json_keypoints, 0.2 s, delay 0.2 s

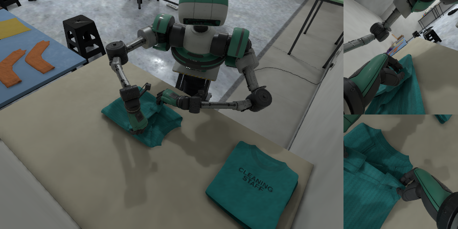R 589 -159 63, -17 -48 -86, 30 81 -51, 3, tips 17 43 122, 22 62 125, 4 61 125, -13 56 122, -28 58 109. L 398 -86 64, -17 -48 -86, 30 81 -51, 0, tips 17 -47 121, 20 -63 126, 4 -60 125, -13 -55 122, -28 -55 109. Base. Camera 1137 158 852, -64 -17 -75, -31 95 5
{"right": {"points": [610.2, -101.9, 166.3, 586.0, -168.6, 68.8, 593.0, -149.9, 57.1], "thumb": [17.5, 43.4, 121.7], "index": [21.7, 62.1, 125.2], "middle": [4.3, 61.0, 125.3], "ring": [-13.0, 56.5, 121.7], "little": [-27.6, 58.0, 109.1]}, "left": {"points": [419.0, -28.8, 167.9, 401.3, -77.9, 59.4, 395.3, -94.1, 69.5], "thumb": [16.9, -46.9, 120.6], "index": [20.3, -62.5, 126.3], "middle": [3.6, -60.4, 125.2], "ring": [-12.6, -54.6, 122.1], "little": [-27.5, -55.4, 109.1]}, "base": [0.0, 0.0, 0.000]}

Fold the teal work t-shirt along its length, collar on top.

{"right": {"points": [610.6, -98.2, 165.0, 587.0, -163.5, 66.6, 593.0, -147.4, 56.5], "thumb": [18.9, 65.6, 110.5], "index": [20.4, 44.7, 118.4], "middle": [4.6, 52.0, 121.5], "ring": [-12.7, 55.7, 121.6]}, "left": {"points": [420.6, -24.8, 165.6, 402.9, -73.8, 57.1, 396.9, -90.0, 67.2], "thumb": [18.6, -67.1, 109.8], "index": [20.0, -41.8, 118.0], "middle": [4.1, -51.7, 121.1], "ring": [-12.6, -54.7, 121.9], "little": [-27.5, -55.3, 109.1]}, "base": [0.0, 0.2, 0.000]}
